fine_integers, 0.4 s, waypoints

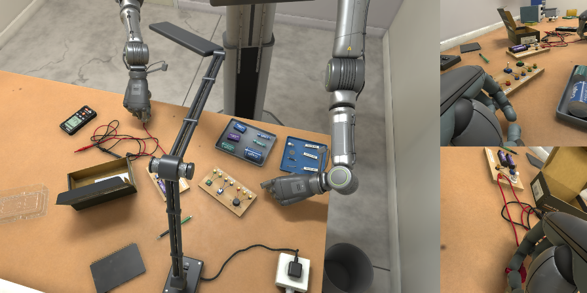R 290 -453 8, 0 0 -100, 99 -17 0, 0, tips 19 43 127, 23 62 132, 8 54 74, -12 51 66, -26 50 60. L 620 -19 15, -45 -29 -85, -27 95 -18, 0, tips 21 -43 128, 22 -67 130, 8 -54 74, -12 -52 66, -26 -49 61. Camera 1065 -216 960, -54 3 -84, 8 100 -1
29009,-45303,763,24027,20200,-31,0,1933,4297,12723,2264,6179,13162,789,5377,7418,-1204,5137,6644,-2624,5011,6040,61963,-1942,1453,2946,-25994,3369,0,2104,-4308,12832,2194,-6674,13031,760,-5380,7410,-1190,-5152,6643,-2607,-4936,6088

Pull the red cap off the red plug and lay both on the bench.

29034,-45311,-187,24030,20190,-39,0,2153,5988,11743,2618,4396,11785,787,5383,7417,-1220,5168,6629,-2577,5009,6032,61962,-1948,1459,2946,-25997,3368,817,2104,-3708,12832,2094,-7374,13031,761,-5274,8524,-1174,-4696,7394,-2481,-4693,6875
